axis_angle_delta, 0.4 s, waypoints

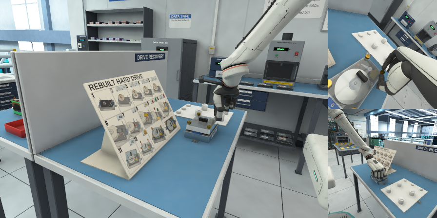R 510 -221 53, 1 -3 -100, 29 -96 3, 7, tips 24 46 154, 25 88 156, 8 61 105, -14 57 94, -31 56 84. Base. Camera 341 657 369, 43 -85 -31, -88 -47 4

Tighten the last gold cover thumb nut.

position: 0.0 0.0 0.0; gripper: 0.0; thumb: 0.2 1.9 -0.8; index: 0.3 -1.9 -0.8; middle: 0.1 -0.1 -0.5; ring: 0.0 0.0 -0.4; little: 0.1 0.1 -0.4
base: 0.0 0.0 0.0
